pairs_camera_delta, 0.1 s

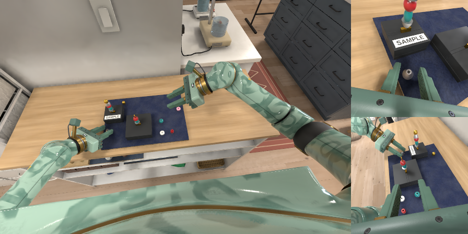R -17 -60 552, -82 32 47, -5 -86 50, 34. L -307 58 658, 35 -29 89, 89 39 -23, 34. Base. Camera 620, 0 -52 -86

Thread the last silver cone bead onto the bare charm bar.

R: position x=+0 y=+0 z=+0 | L: position x=+0 y=+1 z=+2 rotation rx=+0.0 ry=-0.1 rz=+0.0 | base forward=+0 left=+0 turn_left=+0.0
